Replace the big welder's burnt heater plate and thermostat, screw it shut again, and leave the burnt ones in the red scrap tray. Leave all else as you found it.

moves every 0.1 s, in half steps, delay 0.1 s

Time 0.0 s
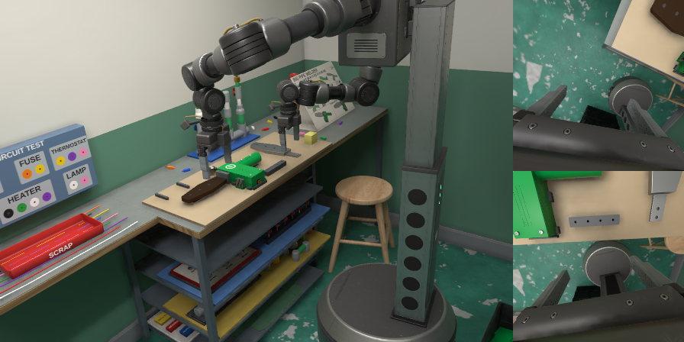C523 R520658676500600500548500588110e595615694 L460631568500600500548500588110e490536522

hold
E490498
E466491
E432483
E398474
E374468
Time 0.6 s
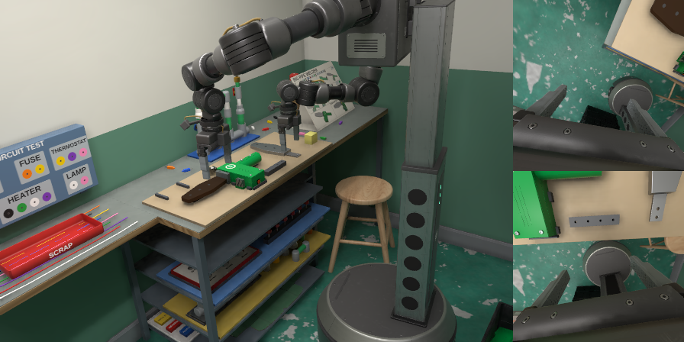C523 R520658676500600500548500588110e595615694 L460631568500600500548500588110e490536522

E366466
E377469
E403475
E441485
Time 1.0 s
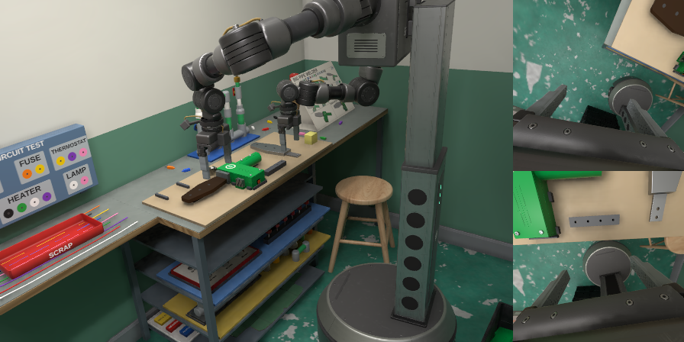C523 R520658676500600500548500588110e595615694 L460631568500600500548500588110e490536522

hold
hold
hold
hold
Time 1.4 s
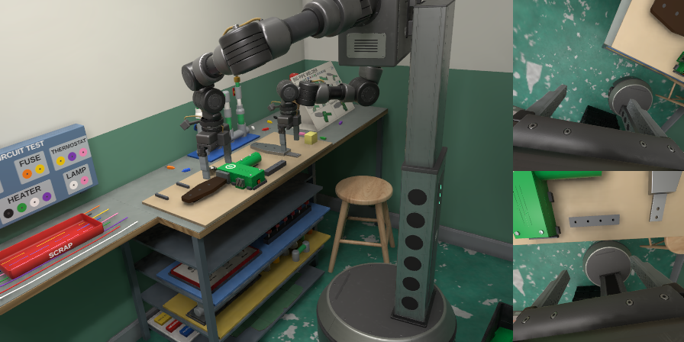C523 R520658676500600500548500588110e595614694 L460631568500600500548500588110e490536522

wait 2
R510488531503504506470
R519478564506510510500
R527468594510514515500
R530464605511514518500
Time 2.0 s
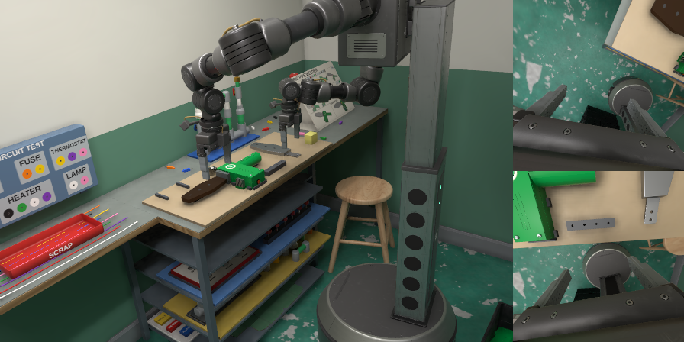C523 R521657679498600501549500587105e598615698 L460631568500600500548500588110e490536522

R533462611512516519500
R533460611511516518500
R532460610513516517500
R532460610514516515500
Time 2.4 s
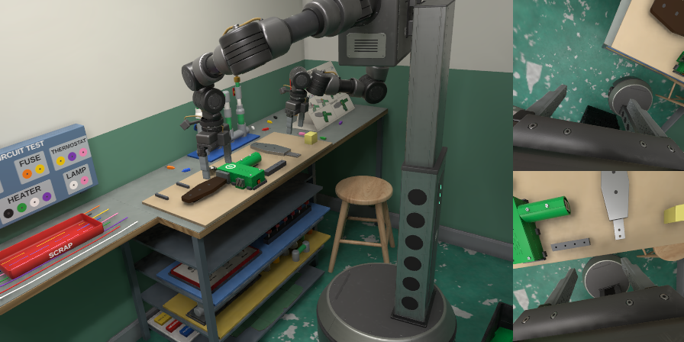C523 R527649701486599510558501581080e608617712 L460631568500600500548500588110e490536522

R532460613514516515500
R532460613514516515500
R533460611516516516500
R533458611516516516500
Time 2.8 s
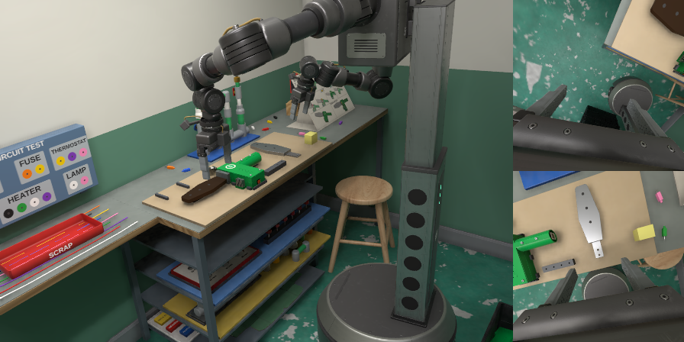C523 R533641721477595520566500575080e617615724 L460631568500600500548500588110e490536522

R533458611516516516500
R533460608515516513500
R530464597514514512500
R523472577511510509500
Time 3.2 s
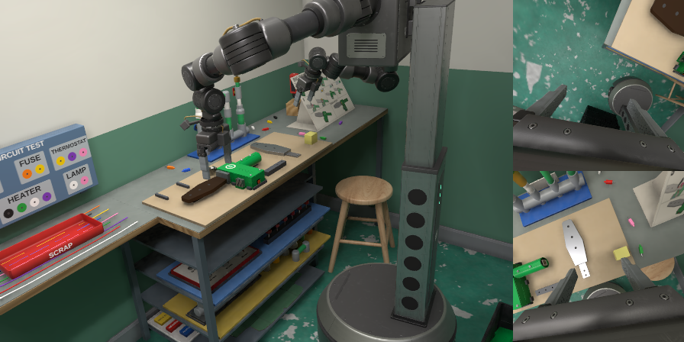C523 R540634742470590532574500568080e628611736 L460631568500600500548500588110e490536522

R513484546508506507500
hold
R501498503
L500500500
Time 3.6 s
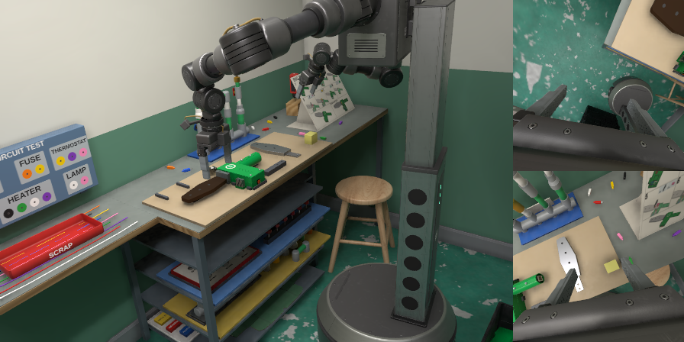C523 R543630753468587538577500564080e632609740 L460631568500600500548500588110e490536522

hold
L501500503
L497500514502504501500
L492504534504512505500
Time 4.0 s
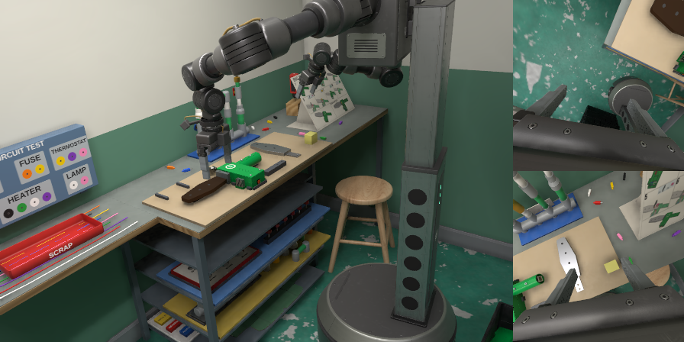C523 R543630752468587538577500564080e632609741 L460631568500600500548500588110e490536522

L485506563509520508500e485520522
L480510595514528512500e482534531
L478510623519536515500e479546541
L483510651524542518500e477552549
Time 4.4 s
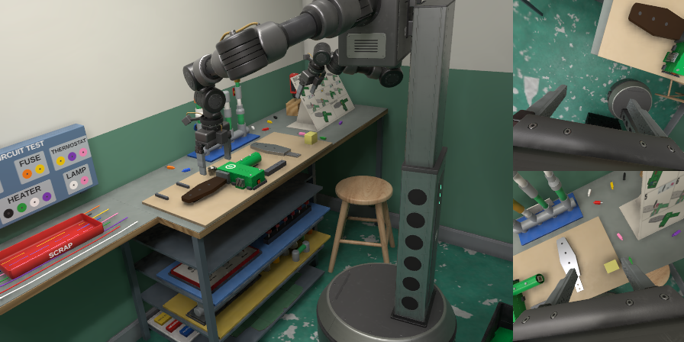C523 R543630752468587538577500564080e632609741 L457632578496600505557498582110e488540526

L489508676529544521500e479564557
L500504698535546524500e484580565
L510496708538544526500e493594572
L521484717541540528500e505606572
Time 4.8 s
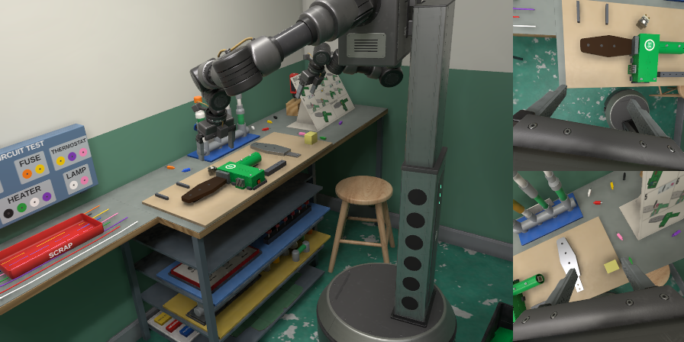C523 R543630752468587538577500564080e632609741 L455634614486595528581494559110e484551537

L528470717546534528500e522618575
L533460705548526529500e540626576
L528452682548514529500e560632573
L519448649545502526500e579632568
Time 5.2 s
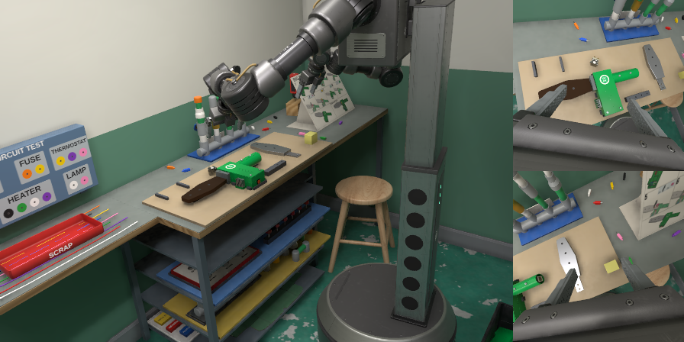C523 R542630753468587538577500564080e632609741 L460628653479580557592496539110e486572551

L507450610540488523500e597630564
L491460568533478519500e615624561
L476474526524466514500e629614557
L466492483513460510500e639600554
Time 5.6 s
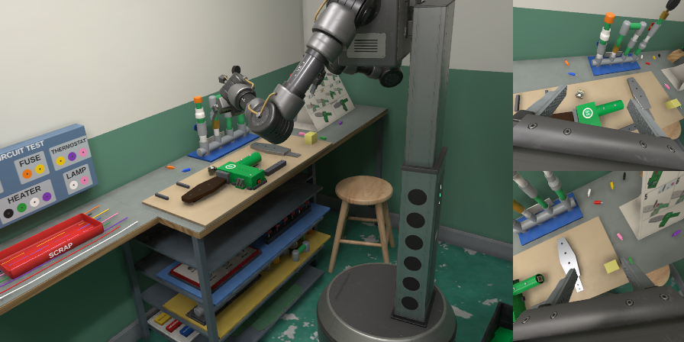C523 R543630753468587538577500564080e632609740 L461620673465560571589498545110e502596564

L463514444502454504500e641584551
L469538413492452498500e642570549
L485560390485454489500e640556545
L503576377480458482500e633542541
